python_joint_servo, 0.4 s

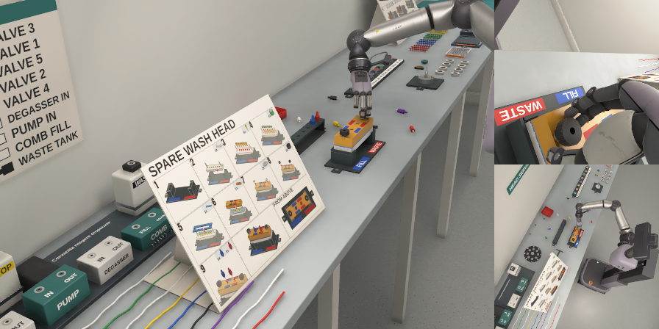R joints 115 47 48 80 149 77 76, 480 -186 100, 1 -1 -100, -45 89 -1, 33, tips 13 17 104, 20 62 106, 5 63 106, -8 34 55. Torso joints 771. Base. Camera -45 1241 711, 49 -75 -45, -85 -52 -5
arm.servo_j([2.000, 0.826, 0.845, 1.399, 2.593, 1.345, 1.322])
arm.gripper.move(0.033)
arm.move_thumb(0.013, 0.017, 0.104)
arm.move_index(0.020, 0.062, 0.106)
arm.move_middle(0.005, 0.063, 0.106)
arm.move_ring(-0.008, 0.034, 0.055)
torso.move(0.771)
base.move(0.000, 0.000, 0.000)

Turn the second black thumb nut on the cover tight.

arm.servo_j([1.892, 0.541, 0.911, 1.179, 2.364, 1.807, 0.543])
